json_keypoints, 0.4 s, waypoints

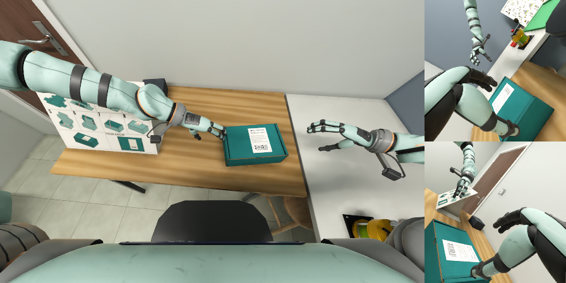R 349 -329 200, 21 60 -77, 46 64 62, 70, tips 13 -2 104, 18 81 105, 3 81 105. L 364 5 191, 6 -35 -94, 16 93 -34, 71, tips 13 2 104, 18 -81 106, 3 -81 105. Base. Head 0 53. Camera 124 -2 581, 50 0 -87, 0 -100 0
{"right": {"points": [323.8, -400.5, 293.3, 328.5, -357.7, 172.5, 370.1, -300.0, 228.4], "thumb": [12.8, -2.3, 104.3], "index": [18.1, 80.6, 105.2], "middle": [3.5, 81.0, 105.1]}, "left": {"points": [357.4, 46.5, 302.9, 371.4, 46.7, 175.4, 356.8, -37.5, 206.0], "thumb": [12.8, 2.2, 104.2], "index": [18.0, -81.2, 105.6], "middle": [3.2, -81.1, 105.3]}, "base": [0.0, 0.0, 0.000], "head": [-0.002, 0.932]}

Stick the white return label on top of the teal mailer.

{"done": true}
